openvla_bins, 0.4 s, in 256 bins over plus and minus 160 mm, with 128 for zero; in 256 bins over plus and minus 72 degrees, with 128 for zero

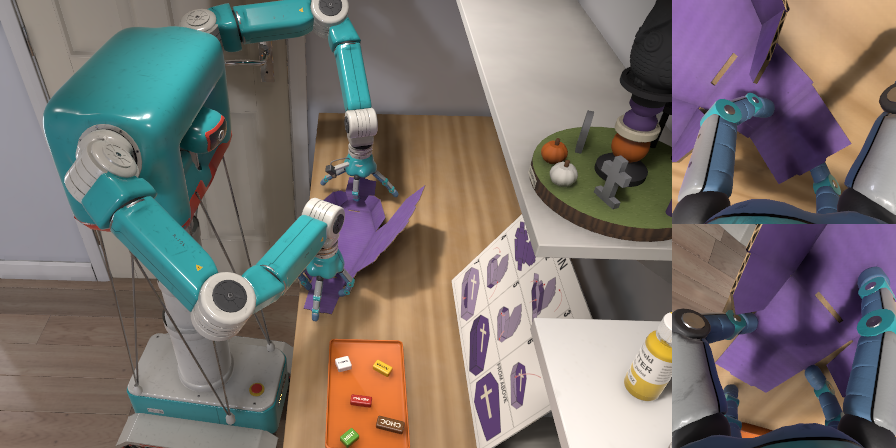R -25 147 1332, 1 74 67, 97 16 -19, 61, tips 0 -37 117, 78 0 121, 0 37 118, -80 0 120. L 62 -84 1585, 1 75 66, -97 -16 19, 126, tips 0 98 105, 20 0 122, 0 -96 108, -22 0 123. Base. Camera 998, 1 -75 -66

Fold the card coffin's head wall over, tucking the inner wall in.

128 128 128 128 128 128 93 128 128 128 128 128 128 128 128 128 128 128 128 125 132 115 160 133 121 255 128 128 128 131 128 130 128 128 128 129 128 128 128 128 128
